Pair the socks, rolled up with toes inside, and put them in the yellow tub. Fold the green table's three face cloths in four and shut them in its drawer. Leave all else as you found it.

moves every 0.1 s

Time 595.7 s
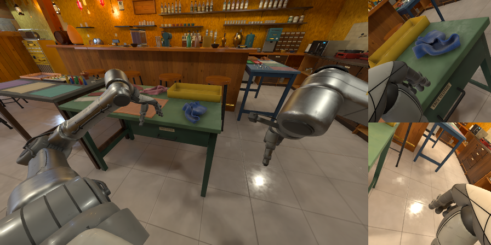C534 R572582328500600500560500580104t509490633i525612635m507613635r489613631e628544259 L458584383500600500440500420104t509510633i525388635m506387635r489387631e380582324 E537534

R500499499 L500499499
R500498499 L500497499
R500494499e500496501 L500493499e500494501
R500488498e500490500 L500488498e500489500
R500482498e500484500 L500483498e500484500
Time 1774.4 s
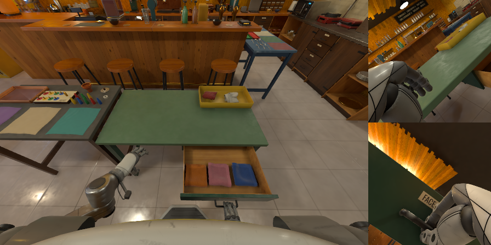C550 R558709274501544590500410544000t518544633i521554634m507552633r488554629e600637218 L443661317513591539470541414080t511497634i525401636m506401635r489400631e364609219 E500550

R501497518t504531484
R500497521t504532484
R500498524t504532484
R500498524t504532484
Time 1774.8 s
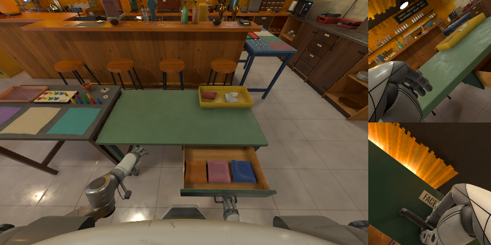C550 R558709282501543590500410543000t518544633i521554634m507552633r488554629e601638221 L443661317513591539470541414080t511497634i525401636m506401635r489400631e364609219 E500550

R500498524t504531484
R500498523t504531484 L500500500
R500499523t504531484
R500499523t504531485
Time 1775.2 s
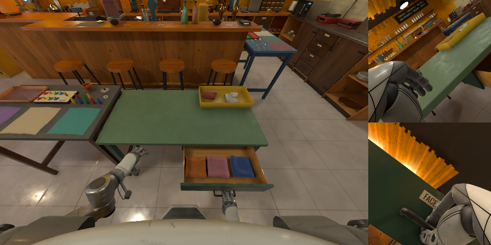C550 R558709290501543590500410543000t518545633i521554634m507552633r488554629e601638226 L443661317513591539470541414080t511497634i525401636m506401635r489400631e364609219 E500550

R500499524t504531485
R500499523t504531485
R500499524t504531485
R500499524500499500500t504531485
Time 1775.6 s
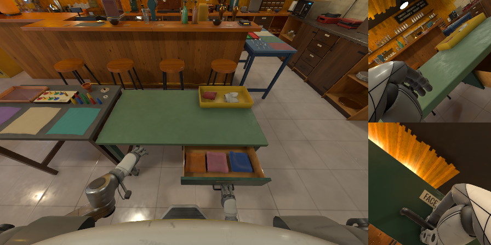C550 R558709298501543590500410543000t518545633i521554634m507552633r488554629e601639230 L443661317513591539470541414080t511497634i525401636m506401635r489400631e364609219 E500550

R500499524t504531484
R500499524t504531484
R500499523t504531484
R500499523t504531485
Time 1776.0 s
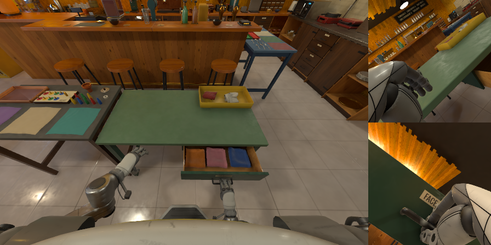C550 R558709306500543590499410543000t518545633i521554634m507552633r488554629e601639235 L443661317513591539470541414080t511497634i525401636m506401635r489400631e364609219 E500550

R500499524t504531485
R500499524t504531484
R500500523t504531484
R500500523t504531484
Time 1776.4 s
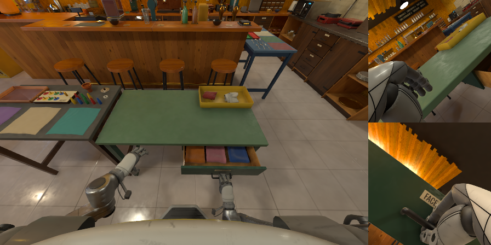C550 R558709314500543590499410543000t518545633i521554634m507552633r488554629e600639239 L443661317513591539470541414080t511497634i525401636m506401635r489400631e364609219 E500550

R500500523t504531484
R500499524t504531485
R500500524t504531485
R500500523t504531484
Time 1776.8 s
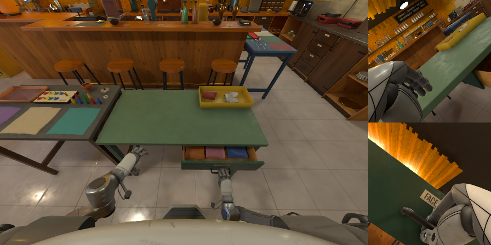C550 R558710322500543590499410543000t518545633i521555634m507552633r488554629e599640244 L443661317513591539470541414080t511497634i525401636m506401635r489400631e364609219 E500550

R500500523t504531484i499482492
R500500524500500500500t504531484
R500499523t504531484
R500499523t504531484m499494497
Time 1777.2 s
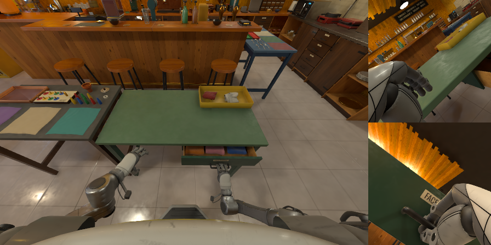C550 R558710330500543590499410543000t518546633i526552634m507552633r488554629e597640249 L443661317513591539470541414080t511497634i525401636m506401635r489400631e364609219 E500550

R500500523500499500500t504531484
R499500523t504531484
R499500521t504531484
R499499519t504531484
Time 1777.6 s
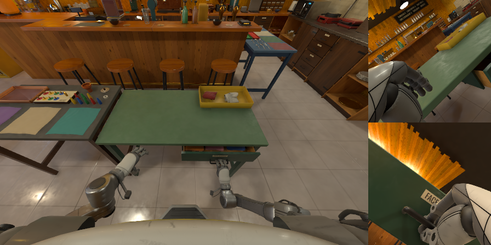C550 R558710338499543590499410543000t518546633i526552634m507551633r488554629e595640254 L443661317513591539470541414080t511497634i525401636m506401635r489400631e364609219 E500550

R500499516t504531484
R500500512t504531484
Rt504531484
R500499504t504531484
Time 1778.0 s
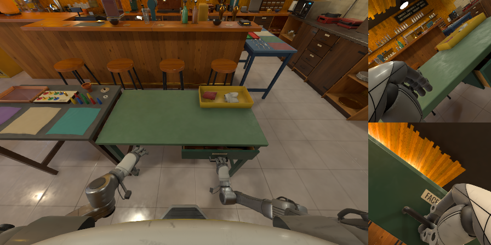C550 R558710341499543590499410543000t518546633i526552634m507551633r488554629e594640256 L443661317513591539470541414080t511497634i525401636m506401635r489400631e364609219 E500550

Rt504530484
Rt504531484
Rt504531484
R500499505t504531484
R500499506t504531484
R500499508t504531484
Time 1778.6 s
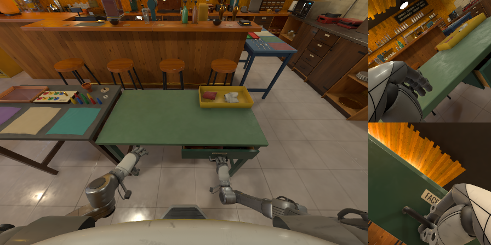C550 R558710342499543590499410543000t518546633i526552634m507551633r488554629e594640257 L443661317513591539470541414080t511497634i525401636m506401635r489400631e364609219 E500550

R500499509t504531484
R500499509t504531484
R500499509t504531484
R500499509t504531484
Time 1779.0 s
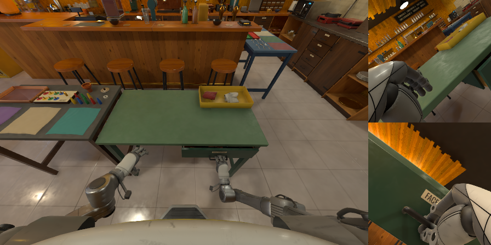C550 R558710344499543590499410543000t518546633i526552634m507551633r488554629e593640258 L443661317513591539470541414080t511497634i525401636m506401635r489400631e364609219 E500550

R500499509t504531484
R500499509t504531484
R500499509t504531484
R500499509t504531484
